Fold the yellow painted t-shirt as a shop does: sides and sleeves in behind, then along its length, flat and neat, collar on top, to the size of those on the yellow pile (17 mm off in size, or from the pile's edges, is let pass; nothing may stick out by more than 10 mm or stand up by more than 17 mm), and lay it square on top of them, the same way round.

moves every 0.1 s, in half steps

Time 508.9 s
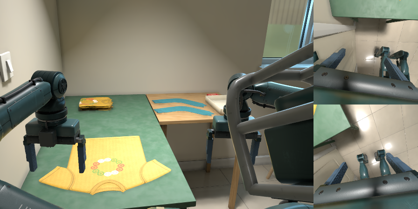C519 R554595410500600501600500499110e624553387 L440593392500600499600500498110e432549318

hold
R506498502502500501500 L507498505502500501500
R512494507504500500500 L515496512504500500500
R525490512509500499500 L528492521509500499500
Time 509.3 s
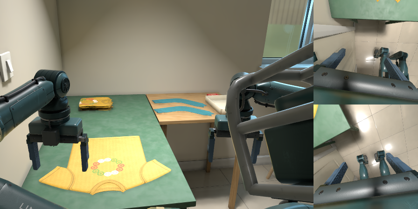C519 R556595411500600503600500499110e625553387 L443593393500600502600500498110e433548318

R536486518511500500500 L542488531513500499500
R545482523515500501500 L553482540515500499500
R552478526517500500500 L561480547517500500500
R556478528520500499500 L564480550520500499500
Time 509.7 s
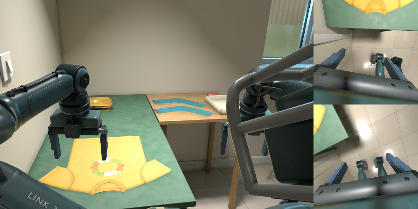C519 R566590416500599514600500499110e634552384 L454589403499599514600501498110e435544322

R558478528520500499500 L566478551520500499500
R556476528520500499500 L564478550520500499500
R556476528520502499500 L566478551520500499500
R556476528520502499500 L566478551520500497500
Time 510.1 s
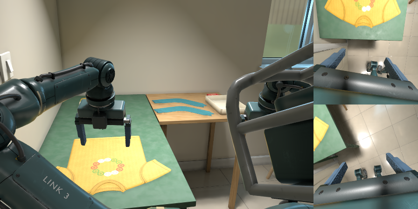C519 R578585423501596529600500498110e644551379 L469584414500596528600501499110e441538328

R558476528520500499500e545496472 L566478551520500497500
R556476528520500499500 L564478550522500500500e521484529
R556476528517500500500 L564478550522500500500e517490534
R556478528517500500500 L564480550520500499500e515496540
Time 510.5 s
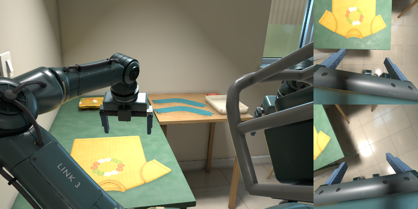C519 R590580429500591542600500499110e653551374 L483580425500591542600500499110e446533335

R558476528520500499500 L564478550520502499500e515500544
R554478527520500499500 L561478547520502499500e513504545
R547480522515502499500 L555480542518500498500e510508542
R536484518513502499500 L543484534513500499500e507510537
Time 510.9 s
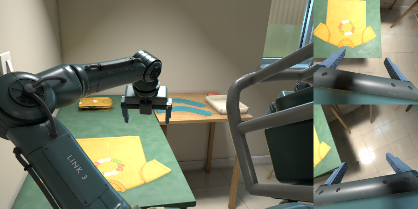C519 R601576434501585553600500498110e661553369 L495575435501585553600500498110e449534344

R527488514509500499500 L529488524509500499500e507506526
R516492508504500500500 L518492515507500498500
hold
hold
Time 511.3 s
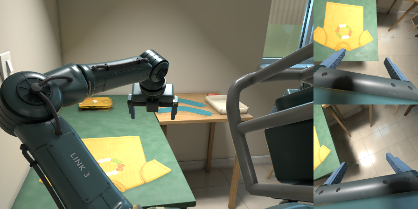C519 R604574436501583556600500498110e663554367 L499574437501582557600500498110e451534348

hold
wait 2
B501499501
B502497502
B504495504
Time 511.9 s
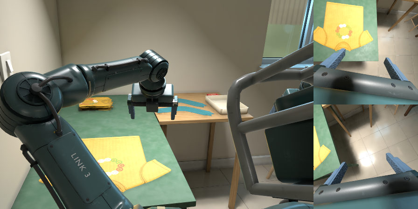C519 R604574436501583556600500498110e664554368 L499574438501582557600500499110e451534348

B506493506
B507491507
B508488508
B510486510
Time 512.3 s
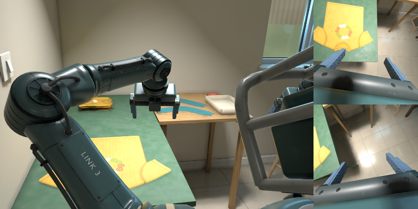C519 R605574440500583556600500501110e666554373 L500574439500582557600500501110e454534348

B512485512
B513484513
B514482514
B516479516
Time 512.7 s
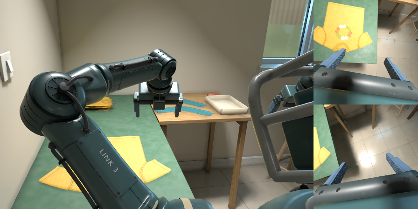C519 R607574448498583556600500505110e671554382 L502574443498582557600500505110e459534350

B518477517
B519476518
B520475520
B521473521
